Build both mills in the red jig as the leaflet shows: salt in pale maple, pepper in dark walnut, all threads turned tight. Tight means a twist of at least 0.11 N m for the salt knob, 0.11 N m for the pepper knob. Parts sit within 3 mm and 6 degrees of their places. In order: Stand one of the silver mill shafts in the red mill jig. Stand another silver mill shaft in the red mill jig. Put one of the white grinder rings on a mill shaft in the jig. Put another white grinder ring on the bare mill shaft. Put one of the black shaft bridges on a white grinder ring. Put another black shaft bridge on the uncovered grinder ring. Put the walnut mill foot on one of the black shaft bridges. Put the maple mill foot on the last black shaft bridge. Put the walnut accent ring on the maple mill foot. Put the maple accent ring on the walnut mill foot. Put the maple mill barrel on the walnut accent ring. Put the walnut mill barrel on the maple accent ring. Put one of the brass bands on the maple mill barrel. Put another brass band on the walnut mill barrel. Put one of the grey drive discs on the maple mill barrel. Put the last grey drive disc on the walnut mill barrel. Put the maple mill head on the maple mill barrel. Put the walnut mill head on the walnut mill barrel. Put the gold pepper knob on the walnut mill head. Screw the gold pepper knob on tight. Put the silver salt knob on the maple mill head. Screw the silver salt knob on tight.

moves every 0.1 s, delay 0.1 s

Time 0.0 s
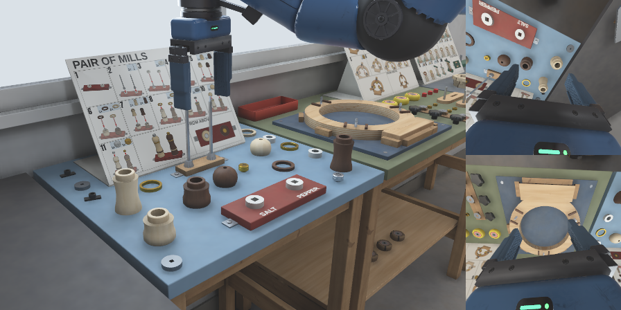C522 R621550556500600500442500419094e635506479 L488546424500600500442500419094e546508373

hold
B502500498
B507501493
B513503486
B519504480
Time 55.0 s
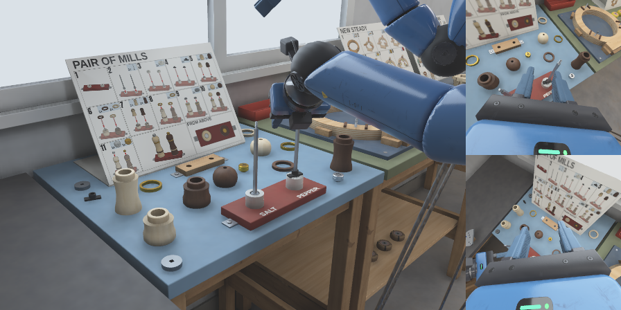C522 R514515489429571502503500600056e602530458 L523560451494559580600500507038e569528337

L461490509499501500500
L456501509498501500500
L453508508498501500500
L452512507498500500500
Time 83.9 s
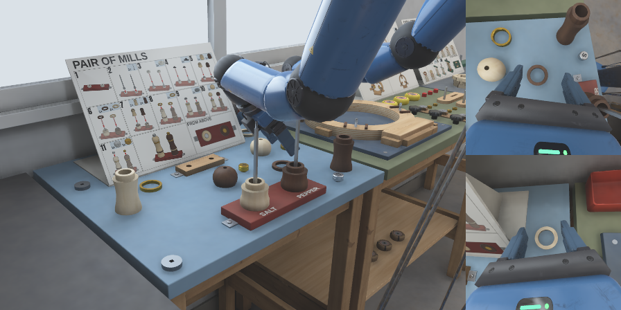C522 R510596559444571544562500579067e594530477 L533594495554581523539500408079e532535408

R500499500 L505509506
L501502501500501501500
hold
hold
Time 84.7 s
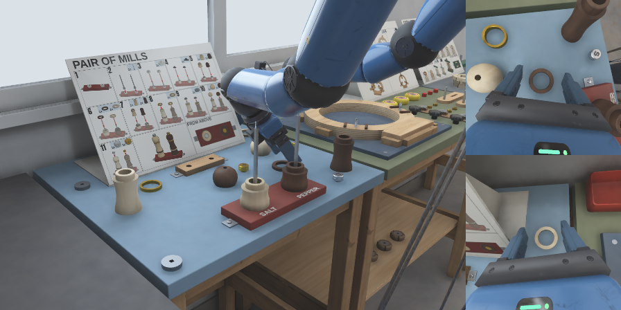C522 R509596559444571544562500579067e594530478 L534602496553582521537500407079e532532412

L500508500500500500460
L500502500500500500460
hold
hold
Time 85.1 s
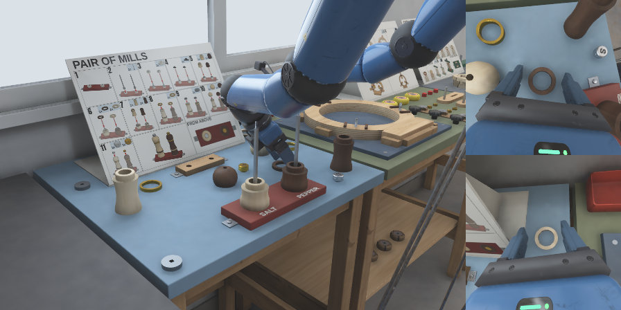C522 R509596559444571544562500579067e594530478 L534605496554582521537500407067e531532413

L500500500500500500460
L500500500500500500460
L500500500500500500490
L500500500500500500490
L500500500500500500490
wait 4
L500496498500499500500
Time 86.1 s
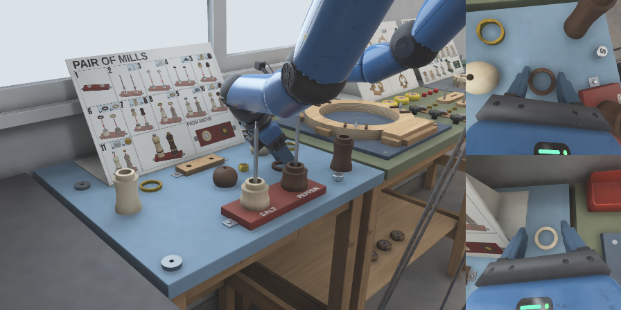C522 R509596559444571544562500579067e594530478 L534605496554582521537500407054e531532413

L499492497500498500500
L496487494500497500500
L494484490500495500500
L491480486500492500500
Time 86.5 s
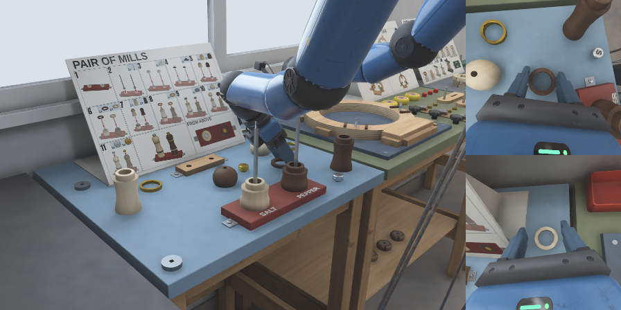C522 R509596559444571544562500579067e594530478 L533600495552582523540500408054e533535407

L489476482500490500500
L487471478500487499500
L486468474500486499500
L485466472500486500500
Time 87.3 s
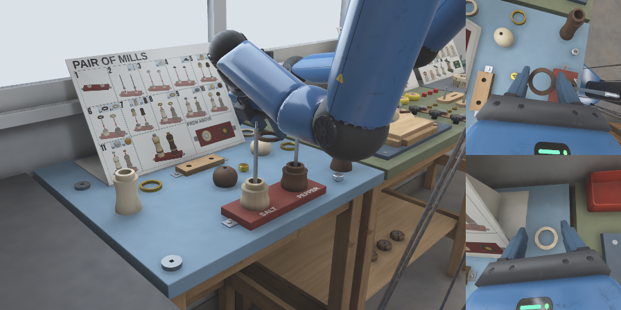C522 R509596559444571544562500579067e594530478 L521574473539582542573501431054e540544382

L488467469499486500500
L489469468500486500500
L490472467500486500500
L491478467499487499500
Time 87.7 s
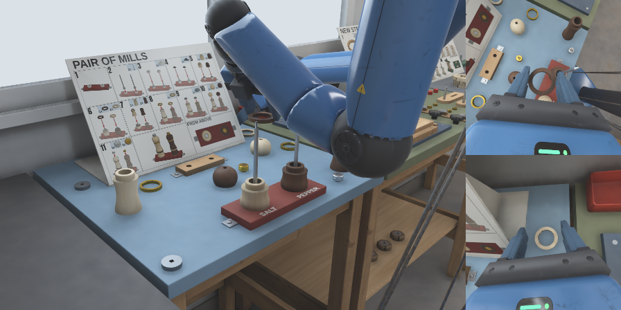C522 R509596559444571544562500579067e594530478 L516560460529582550586501449054e545546373

L492485469499488499500
L494493472500490500500
L496499476500492500500
L498502482500494500500
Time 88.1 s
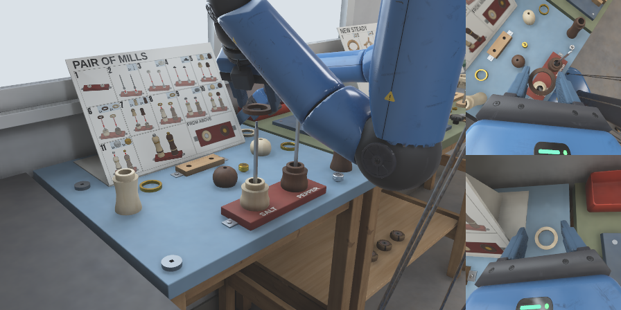C522 R509596559444571544562500579067e594530478 L513554446521582554593500464054e551546366

L499503487500496500500
L499502493
hold
hold
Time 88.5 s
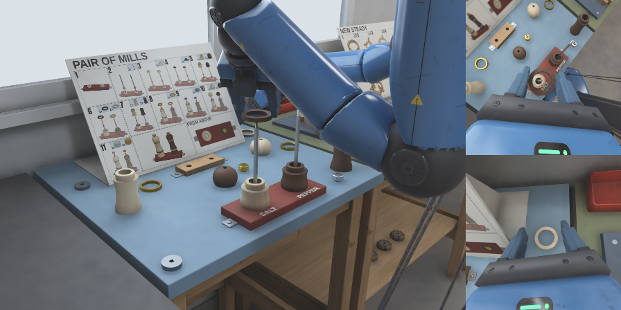C522 R509596559444571544562500579067e594530478 L512555442518582555595500469054e554546364

hold
L500509501
L501520501
L501532500
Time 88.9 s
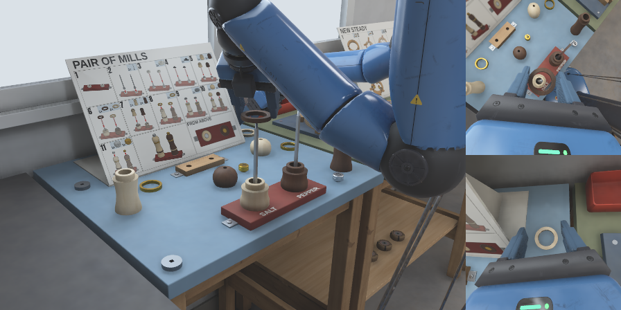C522 R509596559444571544562500579067e594530478 L512558442518582555595500468054e556546363

L500540500
L500543500
L500541499
L500534499
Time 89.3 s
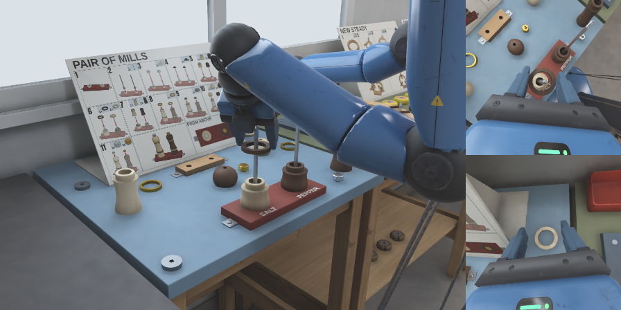C522 R509596559444571544562500579067e594530478 L512575442519582555595500468054e560545359

L500525500
L500517500
L500512499
L500509499
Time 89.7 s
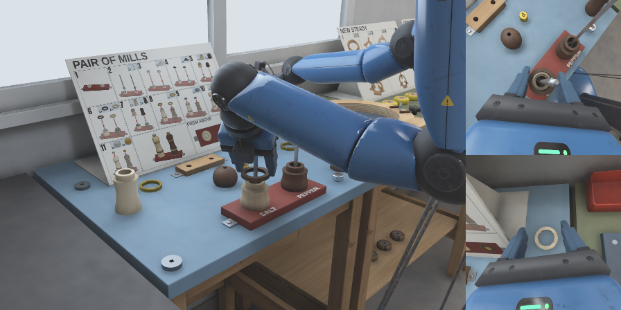C522 R509596559444571544562500579067e594530478 L512586442518582555595500468054e561544358

L500508500
L500508500
L500507500
L500505500
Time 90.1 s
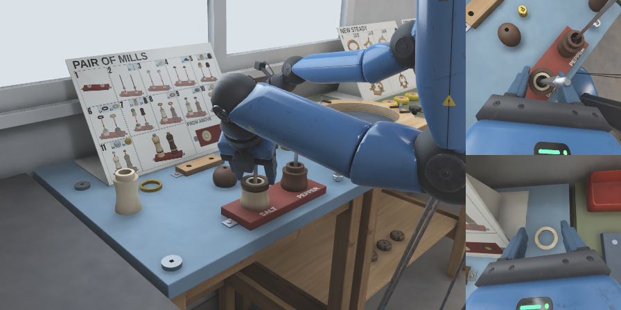C522 R509596559444571544562500579067e594530478 L512590442518582555595500468054e561544358

hold
hold
L501501500499500500523
hold
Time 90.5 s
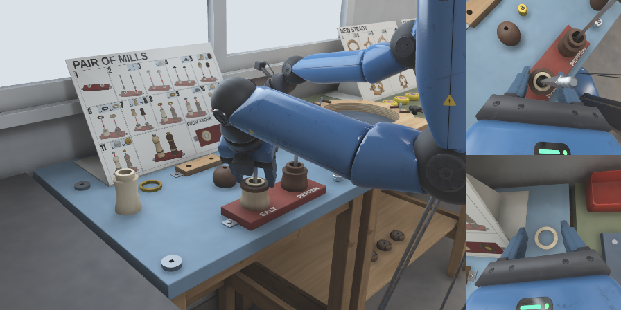C522 R510596559444571544562500579067e594530478 L512590442518582555595500468054e561544358

hold
hold
hold
hold
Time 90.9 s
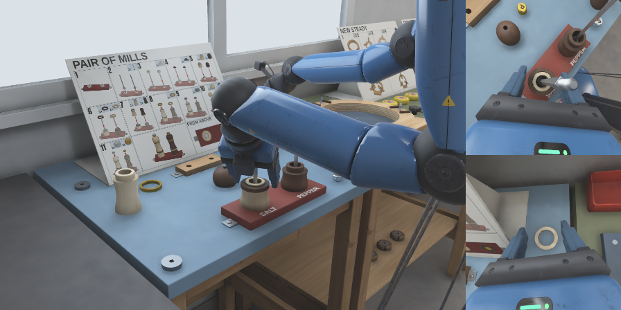C522 R509596559444571544562500579067e594530478 L512590442518582554595500468077e561544358

hold
hold
R500509500 L497494492
R500519500 L495488484
R500519500 L494484479
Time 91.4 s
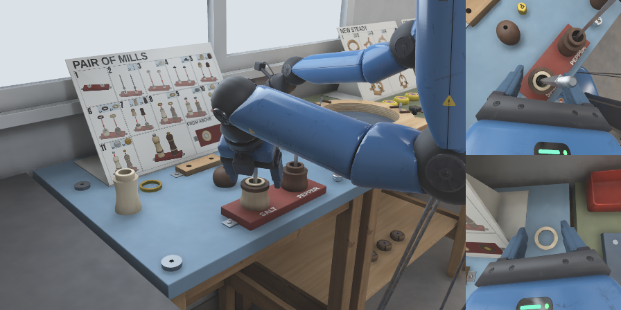C522 R509599559444571544562500579067e593529479 L511589440518582554595500468077e563544357

R500513500500500500460 L491483478500500500484
R500508499500500500460 L483487485501500500500
R500503500500500500460 L475492495502500500500
L466495504502500499500
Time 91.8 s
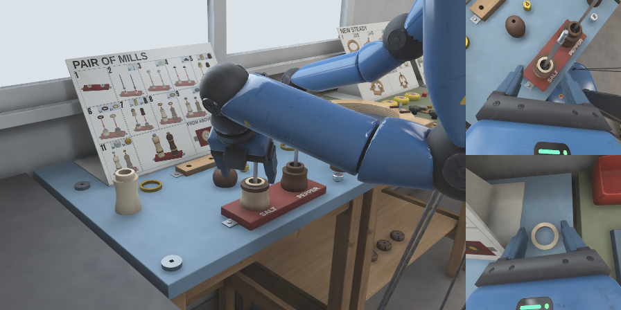C522 R509604559444571544562500579067e591527481 L505582433518581555595500468069e562545361

R500500500 L460497509503500499500
R500500500500500500460 L455498511504500499500
R500500500500500500490 L452497511504500499500
R500500500500500500490 L452495511504500499500
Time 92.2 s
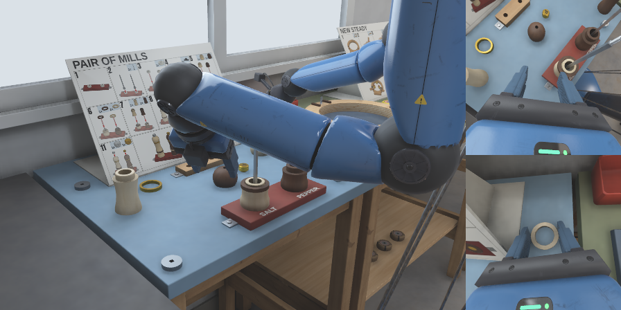C522 R509604559444571544562500579054e591527481 L487581437520578560595500468061e545546370

R500500500500500500490 L452494510504500499500
L452494510503500499500
L452494511503500499500
L455496511503499499500
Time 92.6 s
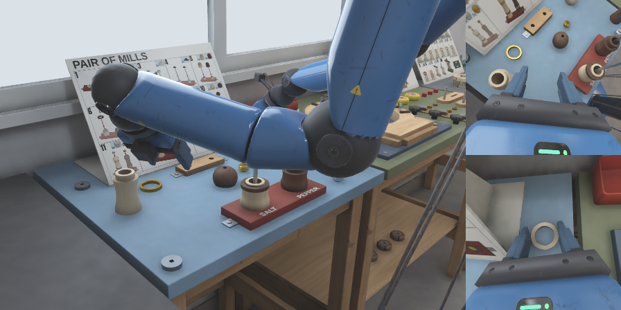C522 R509604559444571544562500579054e591527481 L466579441522574564595500468061e525542377

L459498510503499500500
L468499507502499500500
L479499504
L490500502501500501500
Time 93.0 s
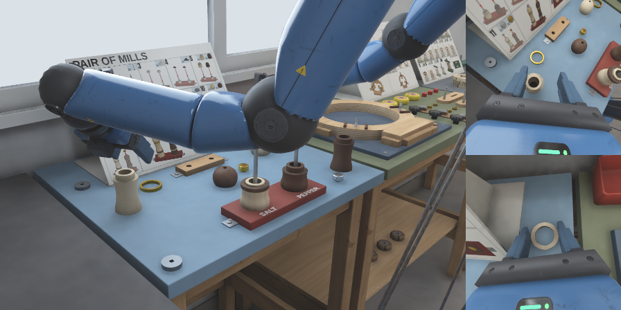C522 R509604559444571544562500579054e591527481 L450578445523571567595499469061e512537381

L497500501
hold
hold
R502497499
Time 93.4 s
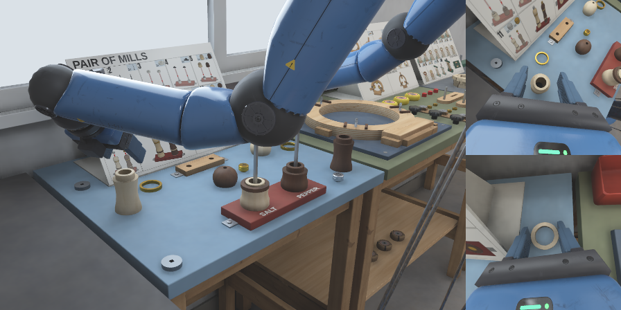C522 R509604559444571544562500579054e591527481 L448578446522571567595500468061e511536381

R504493499500499500500
R508490498500498500500
R512488494500497500500
R516485488501495500500
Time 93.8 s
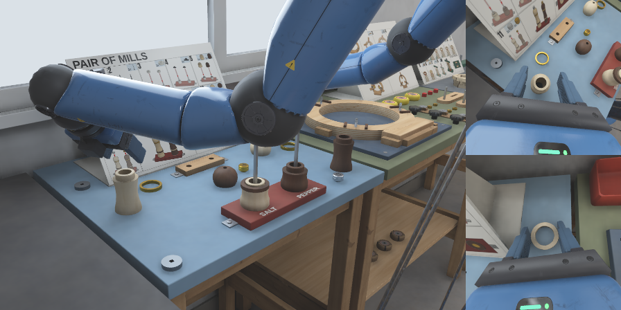C522 R512601558444571542560500580054e596531477 L448578446522571567595500468061e511536381

R518483482501493500500
R517480473500492500500
R514477464500491501500
R509476458500490501500
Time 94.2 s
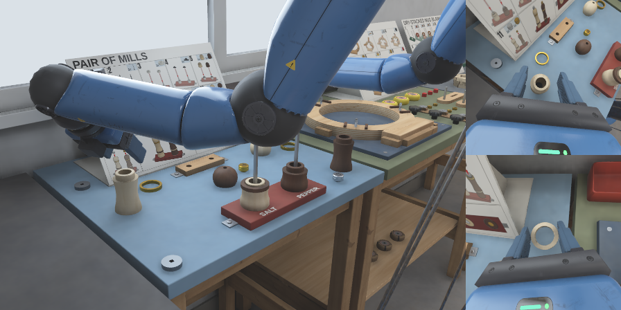C522 R519593548440571537552500586054e608540465 L448578446522571567595500468061e511536381

R505475454500491500500
R502474453500491500500
R500475453500491500500
R500476453499492501500
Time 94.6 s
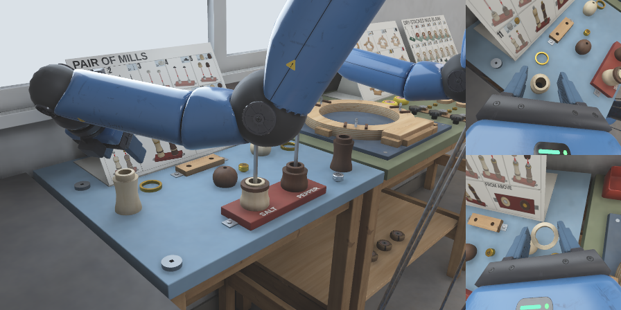C522 R521582528435570529540499592054e616544453 L448578446522571567595500468061e511536381

R500475453499492501500
R500474453500491500500
R501474453500491500500
R502474452499491500500
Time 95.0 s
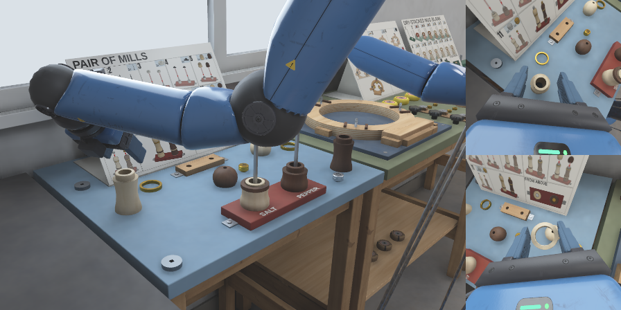C522 R522571508432570521528499596054e623546445 L448578446522571567595501468061e511536381

R504475453499491500500
R506476453500491500500
R508477452500491500500
R509480451499490500500
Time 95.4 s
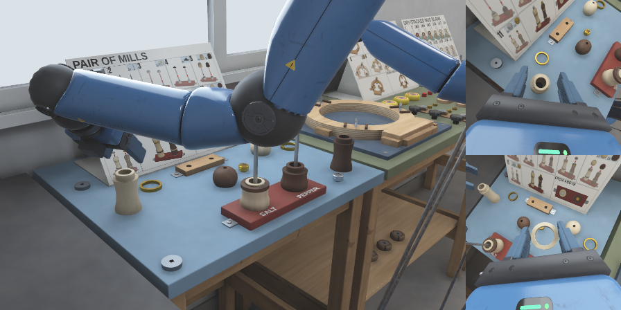C522 R524560487430570512516499599054e630546440 L448578446522571567595500468061e511536381

R511485451499490500500
R511491454499491500500
R510497459500492500500
R508501469500494500500
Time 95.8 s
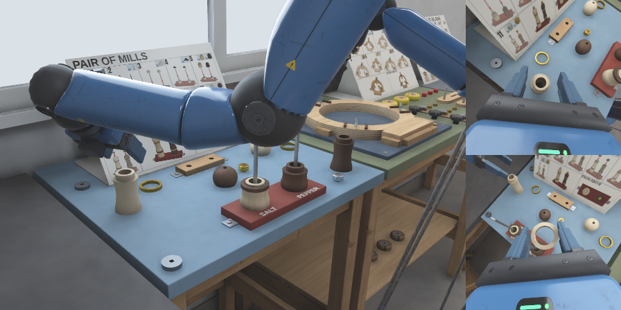C522 R529554467429570502502500600054e639545437 L448578446522571567595501468061e511536381

R506502479499496500500
R503502489
R500501497500499500500
hold
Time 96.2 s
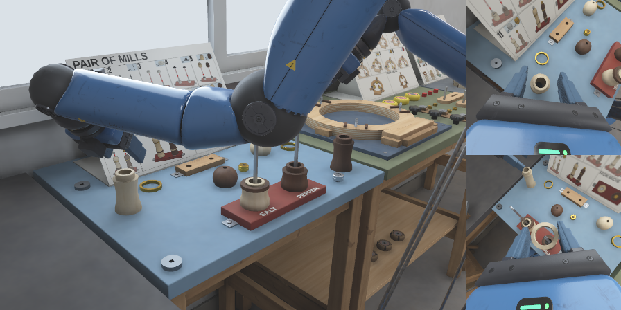C522 R531555459429570498497500600054e642545436 L448578446522571567595501468061e511536381

R500500500
R500501500
R501509500
R501519500
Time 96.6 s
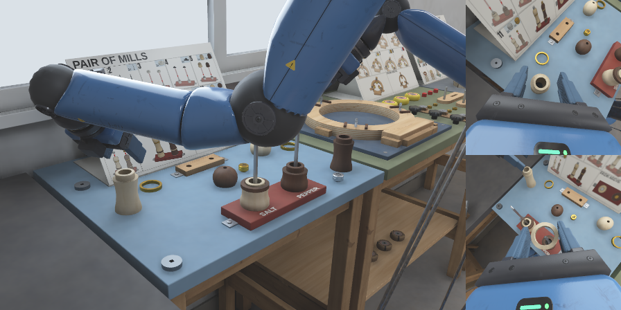C522 R531555459429570498497500600054e642545436 L448578446522571567595501468061e511536381

R500531500
R500540500
R500543499
R500541499
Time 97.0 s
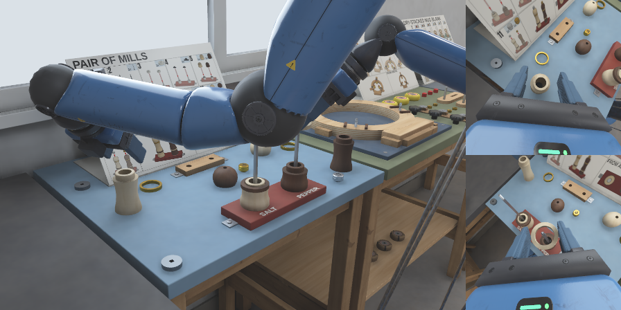C522 R531570459429571498497500600054e647544434 L448578446522571567595501468061e511536381

R501534500
R501525500
R501517500
R501512500
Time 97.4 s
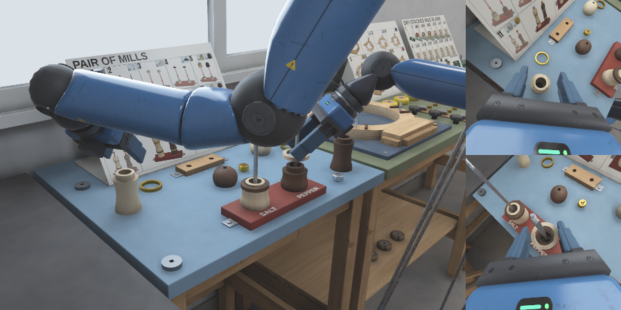C522 R531584459429570498497500600054e648544434 L448578446522571567595501468061e511536381

R500510500
R500508500
R500507500
R500507500
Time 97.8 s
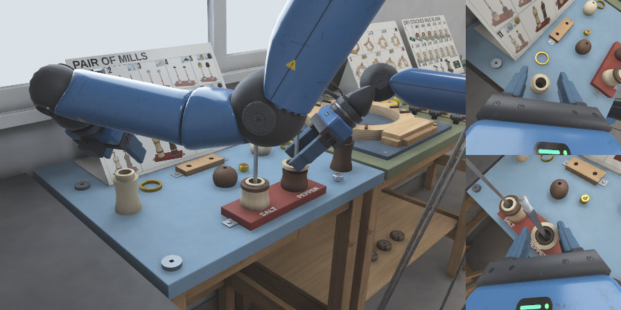C522 R531588459429571498497500600054e648544434 L448578446522571567595501468061e511536381

R500505500
hold
hold
R501501500500500499521
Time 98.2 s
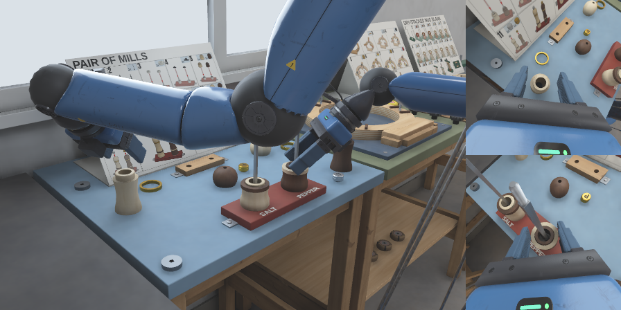C522 R531590459429570498497500600055e648544434 L448578446522571567595501468061e511536381

hold
hold
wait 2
R500500500
hold
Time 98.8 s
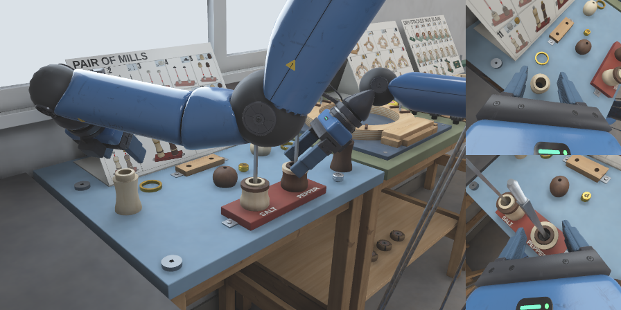C522 R531590459429571498497500600076e648544434 L448578446522571567595501468061e511536381

hold
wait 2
R508494500 L500509500
R517488501 L500518500
R523484502 L500519500
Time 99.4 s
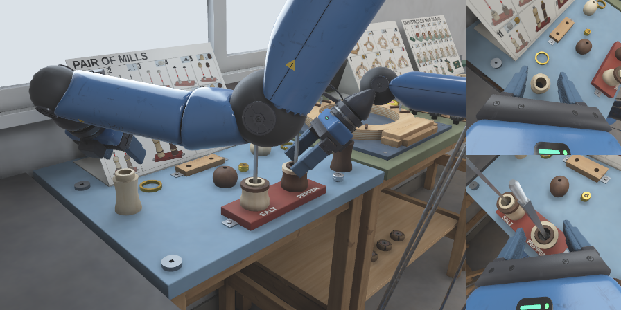C522 R533588459430571498497500600076e651543432 L448581446522571567595500468061e511536381

R525483505500499500484 L500514500500500500460
R523486515500496499500 L500508500500500500460
R521490525500494499500 L500503500500500500460
R521492533500491499500
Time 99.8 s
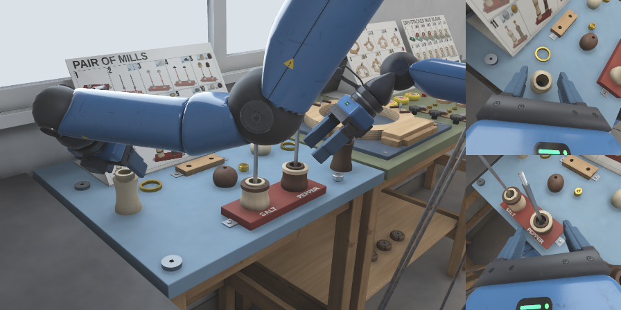C522 R544582464430571495493500600068e653541425 L448586446522571567595500468054e510536381

R523493538500489498500 L500500500500500500460
R525494539500489499500 L500500500500500500490
R526495538500489500500 L500500500500500500490
R526497536500489500500 L500500500500500500490
